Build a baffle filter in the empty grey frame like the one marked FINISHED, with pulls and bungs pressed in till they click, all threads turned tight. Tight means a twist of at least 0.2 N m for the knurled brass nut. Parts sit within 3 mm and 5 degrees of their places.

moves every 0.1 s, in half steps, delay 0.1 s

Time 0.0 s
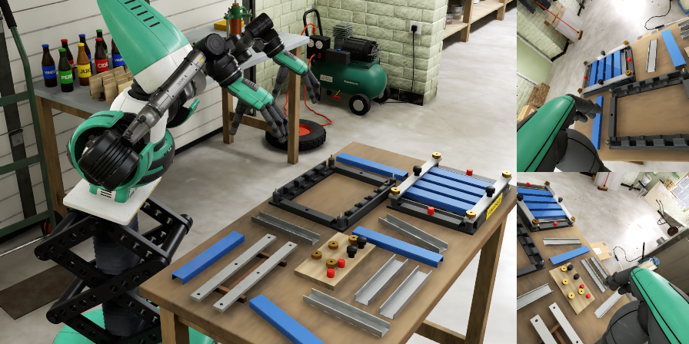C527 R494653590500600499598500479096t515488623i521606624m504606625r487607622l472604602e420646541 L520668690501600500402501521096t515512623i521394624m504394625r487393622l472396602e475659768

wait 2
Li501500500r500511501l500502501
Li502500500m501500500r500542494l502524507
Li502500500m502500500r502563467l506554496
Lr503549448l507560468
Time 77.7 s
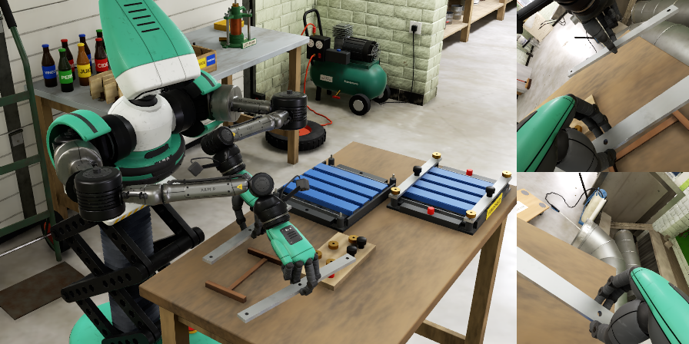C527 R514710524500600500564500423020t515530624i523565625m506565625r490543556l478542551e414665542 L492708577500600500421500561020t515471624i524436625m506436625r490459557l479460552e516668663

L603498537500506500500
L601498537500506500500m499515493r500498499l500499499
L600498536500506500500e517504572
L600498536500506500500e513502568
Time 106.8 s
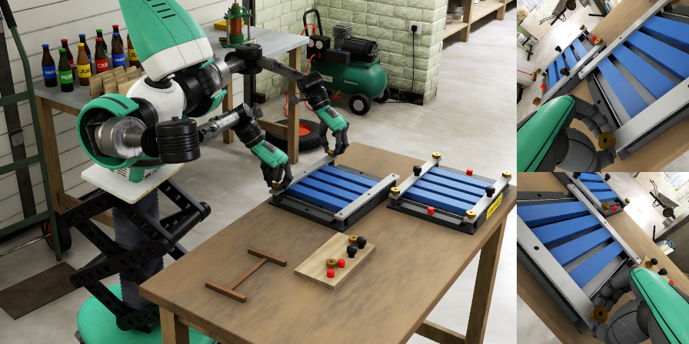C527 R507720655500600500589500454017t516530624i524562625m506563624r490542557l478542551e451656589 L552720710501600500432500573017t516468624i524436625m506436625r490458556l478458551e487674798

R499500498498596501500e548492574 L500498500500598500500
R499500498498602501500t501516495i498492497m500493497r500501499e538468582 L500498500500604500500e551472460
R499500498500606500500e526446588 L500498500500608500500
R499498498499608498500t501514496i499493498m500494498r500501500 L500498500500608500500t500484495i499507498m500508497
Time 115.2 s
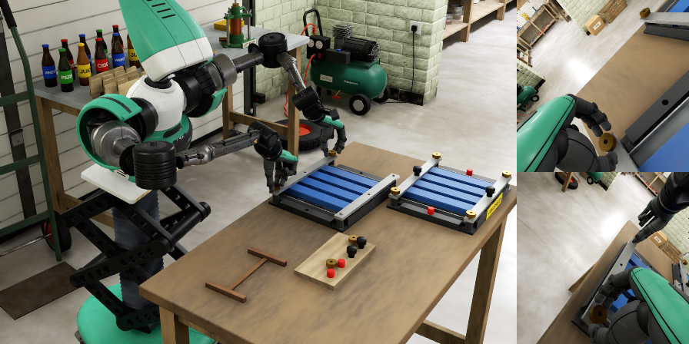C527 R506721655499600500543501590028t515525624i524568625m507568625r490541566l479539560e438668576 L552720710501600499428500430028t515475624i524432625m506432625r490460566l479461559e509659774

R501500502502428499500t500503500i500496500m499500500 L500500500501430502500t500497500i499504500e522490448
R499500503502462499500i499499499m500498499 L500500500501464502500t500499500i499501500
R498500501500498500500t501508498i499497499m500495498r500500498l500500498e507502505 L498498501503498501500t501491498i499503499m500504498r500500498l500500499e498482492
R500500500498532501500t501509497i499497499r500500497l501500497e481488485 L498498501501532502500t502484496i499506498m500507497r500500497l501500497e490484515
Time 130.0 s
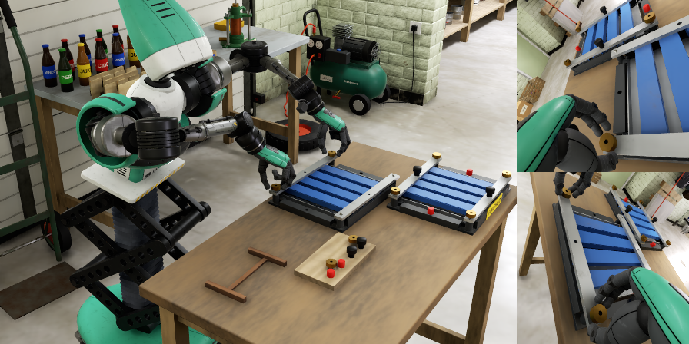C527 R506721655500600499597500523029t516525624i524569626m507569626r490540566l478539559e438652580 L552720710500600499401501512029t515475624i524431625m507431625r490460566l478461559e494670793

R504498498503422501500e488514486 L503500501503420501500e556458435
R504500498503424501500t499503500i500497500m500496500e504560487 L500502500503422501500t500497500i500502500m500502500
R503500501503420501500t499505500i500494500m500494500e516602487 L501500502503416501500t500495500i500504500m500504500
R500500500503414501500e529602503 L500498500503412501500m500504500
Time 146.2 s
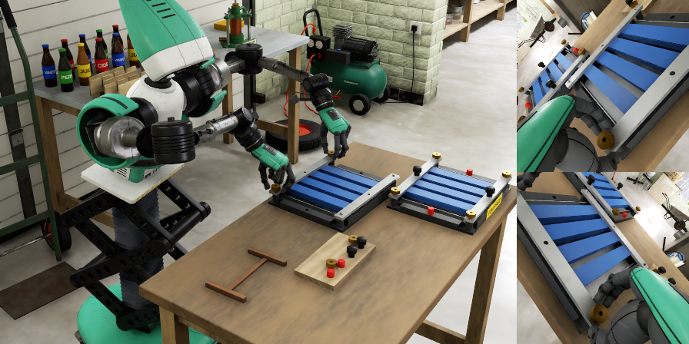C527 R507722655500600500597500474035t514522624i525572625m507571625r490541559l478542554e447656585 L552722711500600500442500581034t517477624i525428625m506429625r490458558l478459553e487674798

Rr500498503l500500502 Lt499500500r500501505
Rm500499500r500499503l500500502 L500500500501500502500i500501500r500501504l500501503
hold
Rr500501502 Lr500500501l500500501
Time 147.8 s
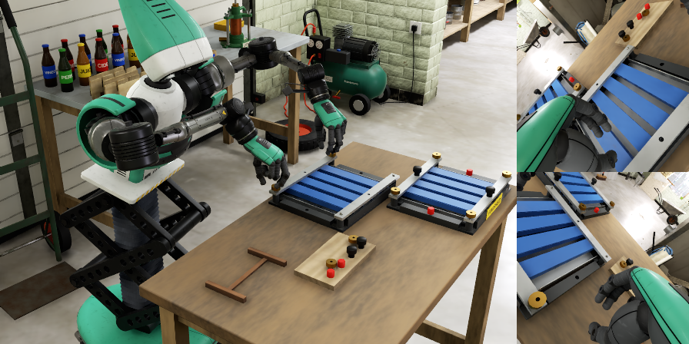C527 R501708631500600500595500469024t515528624i524568625m506566625r490541566l479539559e427653573 L544707686500600501445499583026t515474624i524433625m506432625r490460566l478461559e500666787

R463500404498506501500e406528468 L467500398497504499500
R459500404498508501500e404528476 L465500399
R457500405500508500500 L467498398500504500500
R453500410500506500500 L467500398500504500500
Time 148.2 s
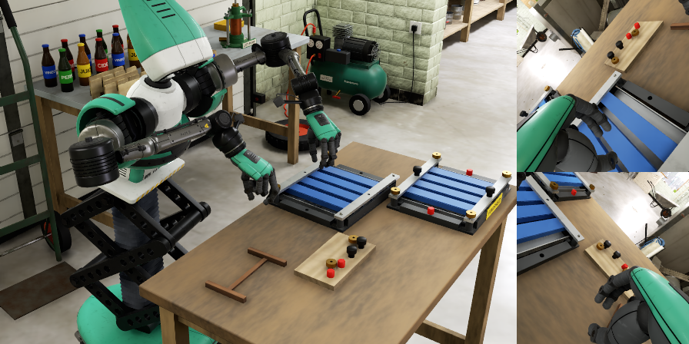C527 R493707610500600500593500464028t515525624i523569626m506568625r490541566l479539559e406659566 L537707663500600500447499585028t515475625i524432625m506432625r490460566l478461559e510657770

R448500410500506500500 L467500398500504500500
R445500412500506500500 L467500398497504499500e519484407
R440500416498506501500 L467498398497504499500e513484403
R438500420498508501500 L466498400499504498500e506486404
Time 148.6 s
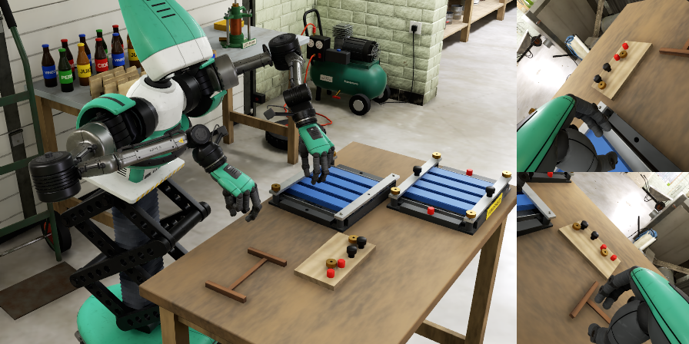C527 R482708591501600501592500460028t515525624i523569626m506568625r490541566l479539559e384667566 L530707640499600501450499587028t515475625i524432625m506432625r490460566l478461559e517653749

R442502429 L466500400499504498500e500494401
R453506441501504502500 L467502398498504501500e494498402
R471512461500504500500 L469500397498504501500e487502401
R484516482 L469498399499504498500e480508402
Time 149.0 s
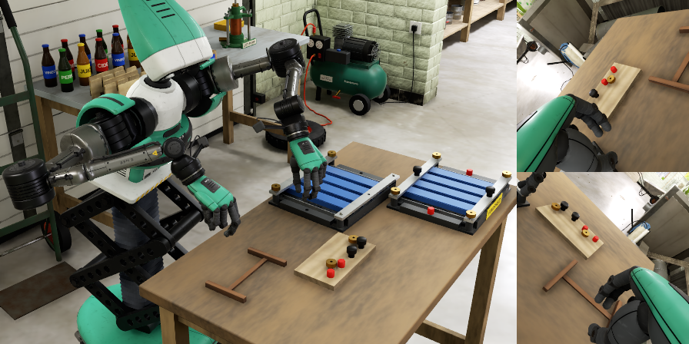C527 R470709576500600501590500456028t515525624i523569626m506568625r490541566l479539559e365676572 L521708615499600501453499588028t515475625i524432625m506432625r490460566l478461559e516652722

L468498400499504498500e471506402
R500502500 L469498401497504499500
L471504409497504499500
L477506422
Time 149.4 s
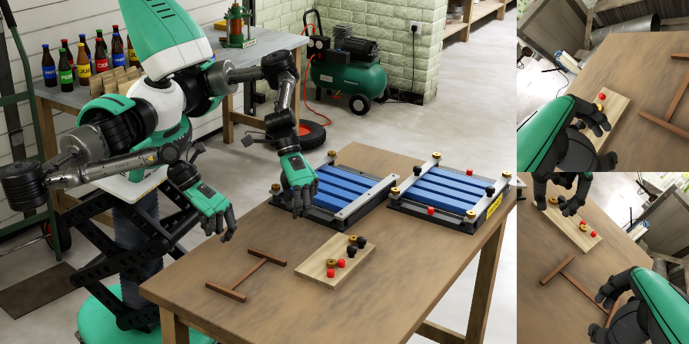C527 R469711575500600501590500456028t515525624i523569626m506568625r490541566l479539559e364676572 L515708596499600501455499589028t515475625i524432625m506432625r490460566l478461559e511653705

L485512449499502498500e477528451
L494514476e491524478
L502510495e500514496
hold
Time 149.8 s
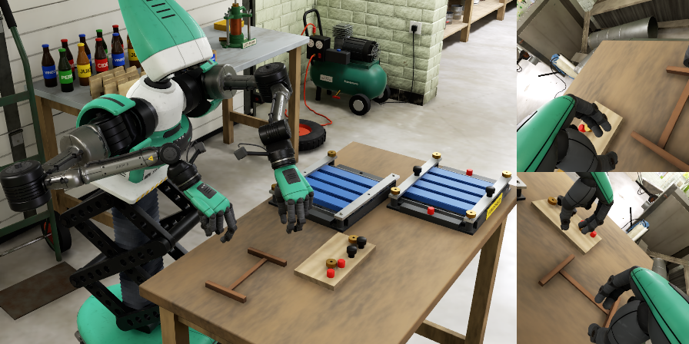C527 R469711575500600501590500456028t515525624i523569626m506568625r490541566l479539559e364676572 L512710586500600501457499590028t515475625i524432625m506432625r490460566l478461559e506659694

R498500501
hold
hold
B504500500
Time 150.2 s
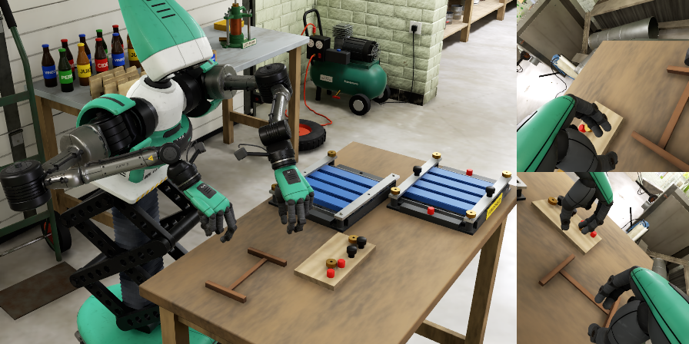C527 R469711575500600501590500456028t515525624i523569626m506568625r490541566l479539559e364676572 L512710586500600500457500590028t515475625i524432625m506432625r490460566l478461559e506659694

B510501500
B518502500
B525502500
B530502501
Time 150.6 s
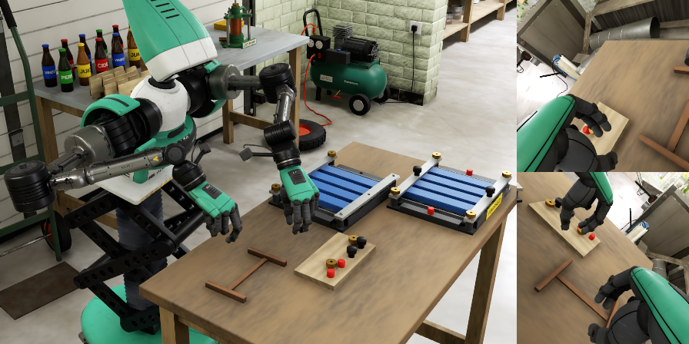C527 R475710573501600500590500456028t515525624i523569626m506568625r490541566l479539559e371676570 L519710584500600500457500590028t515475625i524432625m506432625r490460566l478461559e513659691

B533503501
B534503500
B534503500
B532503500
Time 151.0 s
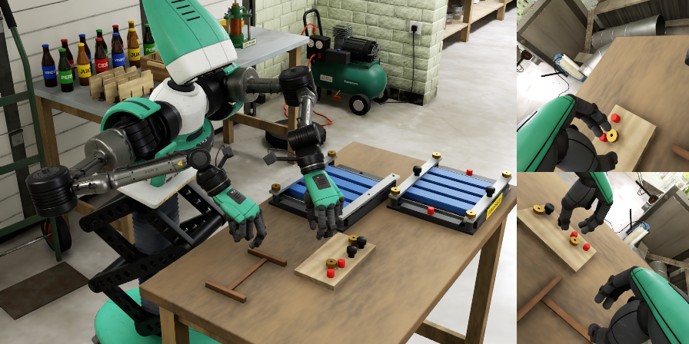C527 R490711567500600501590500456028t515525624i523569626m506568625r490541566l479539559e385676564 L533710579500600500456500590028t515475625i524432625m506432625r490460566l478461559e526659686

B529503500
B525502500
B519502501
B511501500
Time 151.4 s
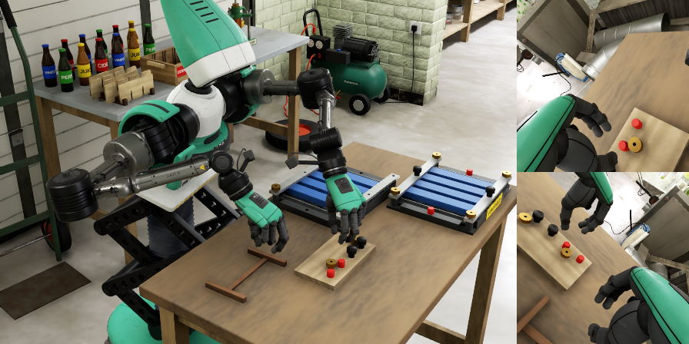C527 R499711563500600501590500456028t515525624i523569626m506568625r490541566l479539559e393676561 L543711575500600500456500590028t515475625i524432625m506432625r490460566l478461559e535659683

hold
hold
hold
hold
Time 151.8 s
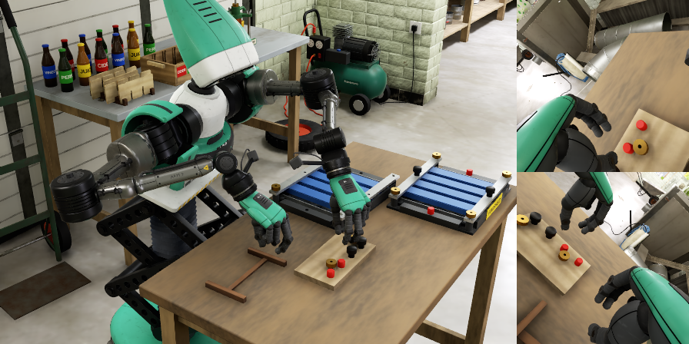C527 R500710563500600501590500456028t515525624i523569626m506568625r490541566l479539559e396676560 L544710574500600500456500590028t515475625i524432625m506432625r490460566l478461559e537659682

hold
L502508499
L497518499e503518496
L496532497e505534502
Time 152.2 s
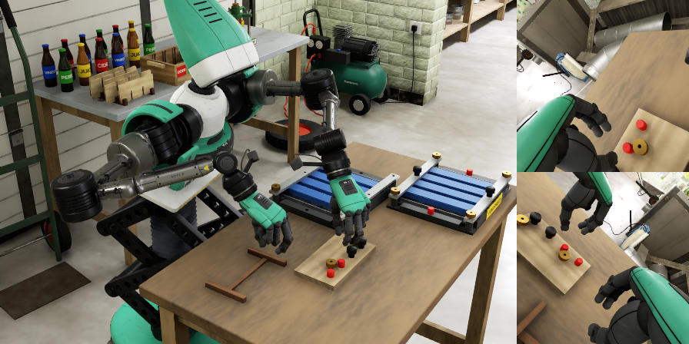C527 R501711563500600501590500456028t515525624i523569626m506568625r490541566l479539559e396676560 L544712574500600500456500590028t515475625i524432625m506432625r490460566l478461559e537660681

L498542496e505542502
L499538498e504538500
L499524498e502526499
L500510500
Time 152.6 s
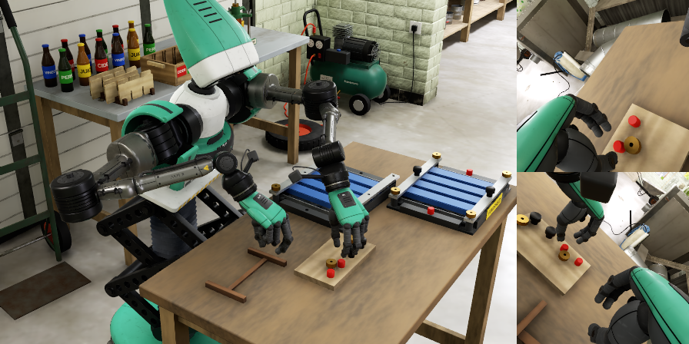C527 R501711563500600501590500456028t515525624i523569626m506568625r490541566l479539559e396676560 L544720574500600500456500590028t515475625i524432625m506432625r490460566l478461559e538668681

hold
L500500500
L500500500
L500500500
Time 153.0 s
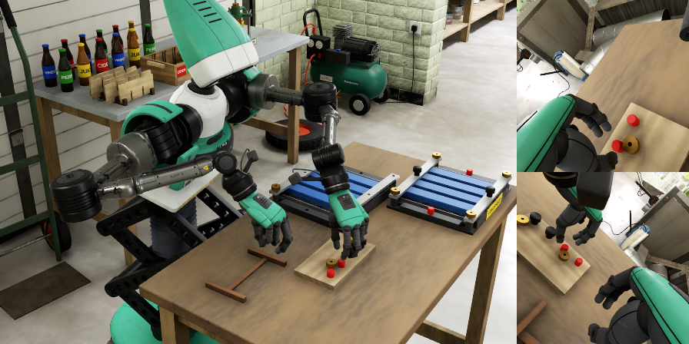C527 R501711563500600501590500456028t515525624i523569626m506568625r490541566l479539559e396676560 L544720573500600500456500590028t515475625i524432625m506432625r490460566l478461559e538669681

L498508501497502499500
L499516503e505520504
L501526502e503532501
L501530502t500496500i500503500m500502500
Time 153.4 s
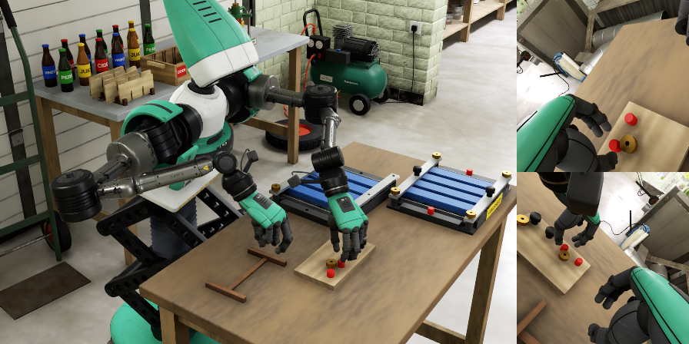C527 R501711563500600501590500456028t515525624i523569626m506568625r490541566l479539559e396676560 L544724574500600499457501590028t515475625i524432625m506432625r490460566l478461559e539673681

L500528500t500494500i500508500m500508500
L500516500t500494500i500508500m500510500
L500508500t500495500m500505500
Lt500495500i500504500m500504500
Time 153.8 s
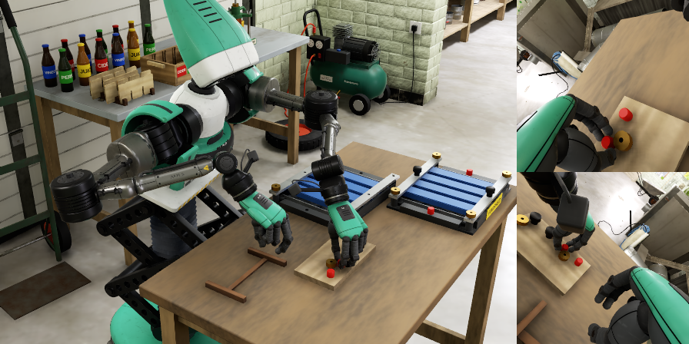C527 R501711563500600501590500456028t515525624i523569626m506568625r490541566l479539559e396676560 L544728574500600499457501590014t515469625i524440626m506440625r490460566l478461559e539675681

Lt500496499i499502499m500502499
Lt501489496i499506498m500506497r500500498l501500498
Lt502482493i498509496m499509495r500500497
Lt502480492i498510496m499510495l501500497
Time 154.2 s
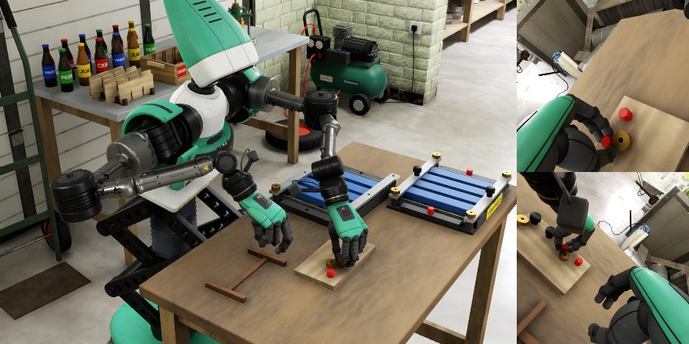C527 R501711563500600501590500456028t515525624i523569626m506568625r490541566l479539559e396676560 L544728573500600499457501590011t515467624i524441625m506442625r490460565l479461558e539675681

L498488501t502480493i498511497r500500497
L499472503t502480493m500510496r500500497l500500498
L502448508i498511496r500500497l500500498
R503498501 L505432518r500500497l500499498
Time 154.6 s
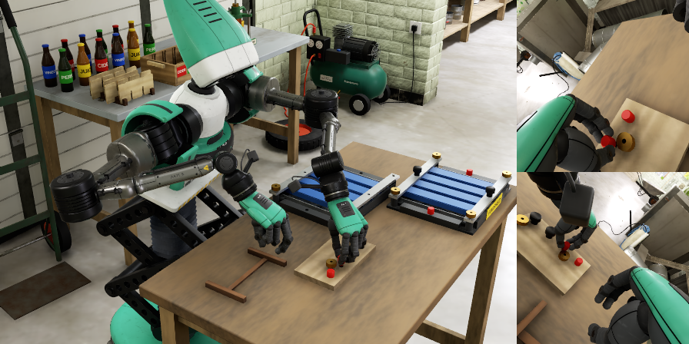C527 R501711563500600501590500456028t515525624i523569626m506568625r490541566l479539559e396676560 L544724574500600499457501590009t515466624i524442626m506442625r491460561l479461555e539674682

R512500501 L511438546
R526506502 L520454577r500499497l500499498e540474572
R554512503 L526476597500500500500t502479492i497511496m499511495l500499498e544484592
R576516503 L527492603t502476490i497513495m499512494r499499498l500499498e539494599
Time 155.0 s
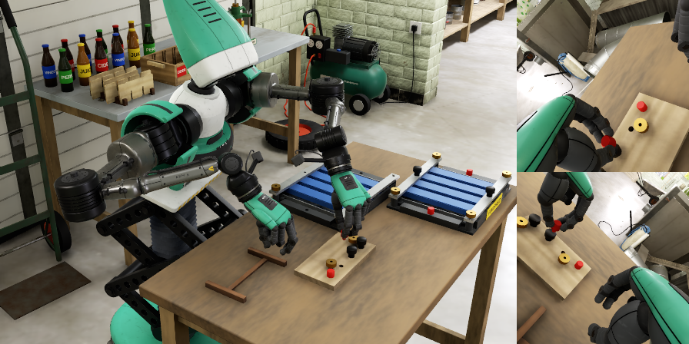C527 R505712563500600501590500456028t515525624i523569626m506568625r490541566l479539559e399675558 L547712586501600499457502590009t515466624i524442625m506442625r491459558l479460553e545668691

R594520503498502501500 L526500606t502474489m499513494r499499499e532500608
R603522503 L526502606500500500500i498514494l500499499e523502608
R599522504 L526502606r500498499e515504610
R583524504 L526502606e506506605
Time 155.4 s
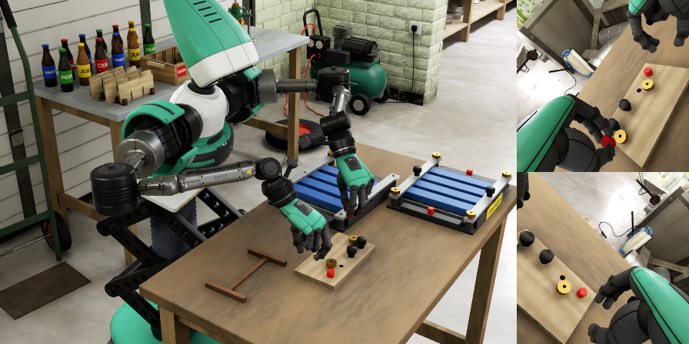C527 R525716563499600500589501455028t515525624i523569626m506568625r490541566l479539559e419668552 L553712608502600498457503590008t515465624i524442625m506442625r490458556l478458551e551668714

R555524501 L524500607e498508607
R528520501 L524498607e489506608
R507512501 L524500607e480506605
L525502604500500500500e472508605
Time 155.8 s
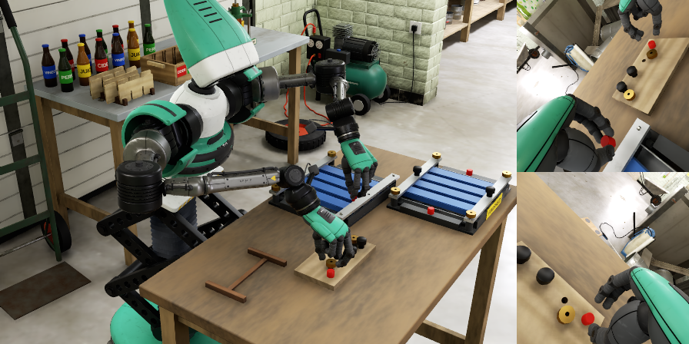C527 R536721564500600500589500455028t515525624i523569626m506568625r490541566l479539559e432666552 L559712634502600498457503590008t515465624i525443625m506442625r490457556l478458551e550670743

L526502606e463506601
R500500500 L526502606
L526500606
L526500606
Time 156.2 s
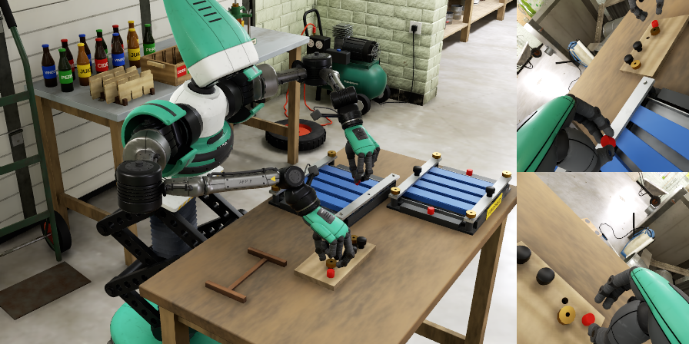C527 R536721564500600500589500455028t515525624i523569626m506568625r490541566l479539559e432666552 L564712654502600497457504590008t515465624i525443625m506442625r490457556l478458551e543671759

L525500604500502500500
L525500604
L525502604
L523508601
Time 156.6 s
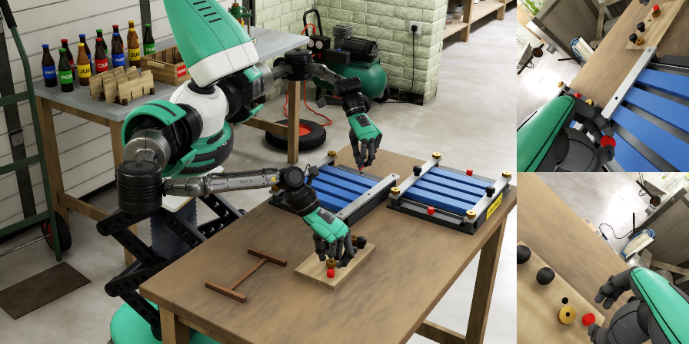C527 R536721564500600500589500455028t515525624i523569626m506568625r490541566l479539559e432666552 L569712677503600497457504590008t515465624i525443625m506442625r490457556l478458551e529673777

L520526582498500501500
L515544558
L507544530
L502532508
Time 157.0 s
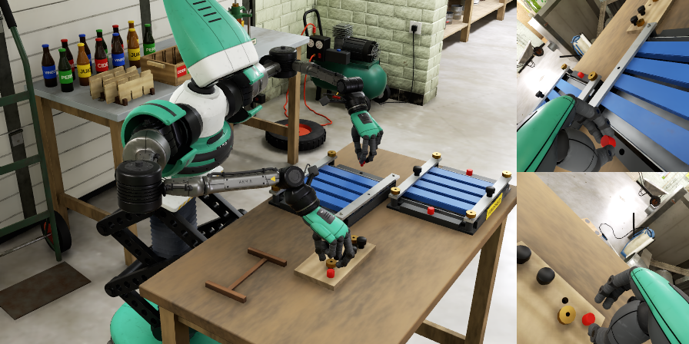C527 R536721564500600500589500455028t515525624i523569626m506568625r490541566l479539559e432666552 L573720693502600495457505590008t515465624i525443625m506442625r490457556l478458551e516674787

L500516500
hold
hold
R498506501 L498500501499498498500
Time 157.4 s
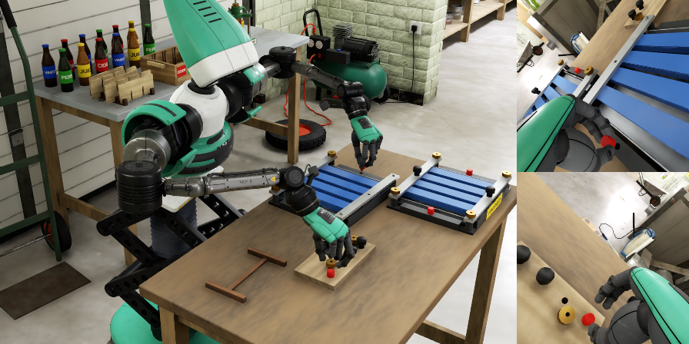C527 R536721564500600500589500455028t515525624i523569626m506568625r490541566l479539559e432666552 L573722693502600496457505590008t515465624i525443625m506442625r490457556l478458551e516674787

R497516499 L496500500497498495500
R497526499 L494502501
R497528499t500502500i500496499m500497500 L496504502496500497500t503476490i496513495m500514493
R500526500t500508500i500490500m500492500 L498506501
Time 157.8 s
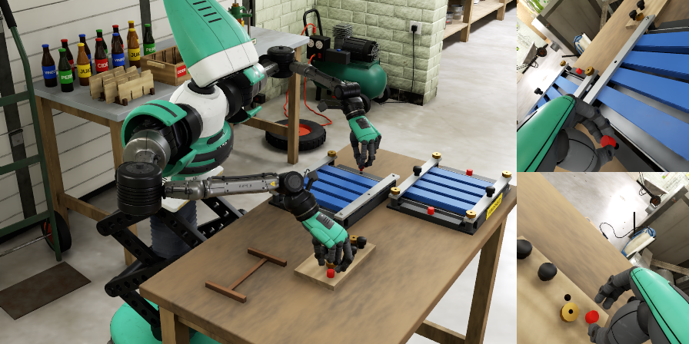C527 R535726564500600500589500455027t515526624i523568625m506567625r490541566l479539559e432668552 L573723694505600494457508590008t515465624i524443625m506442625r490457556l478458551e514674788

R500518500t500504500i500496500m500498500 L500506500500500500500
R500508500t500508499i500496499m500497499r500500499 L500506500
Rt500500501i500497500m500498500r500499500 L500508500
Rt500502500i500496500m500496500l500500501 L500510500
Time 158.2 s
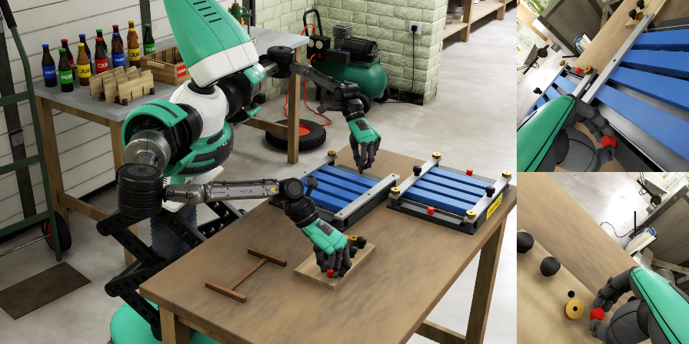C527 R535729563500600500589500455015t515533624i523561625m506563625r490541566l479539559e432669552 L573724694505600494457508590008t516465624i524442625m507442625r490457556l478458551e514674788

Rt500498500i500496500m500496500 L500512500
Rt501508498i500497499m500498499l500501500 L498510501
Rt502519494i499493497m500494497r500500497l500500498
Rt503528489i498489495m499490494l501500497
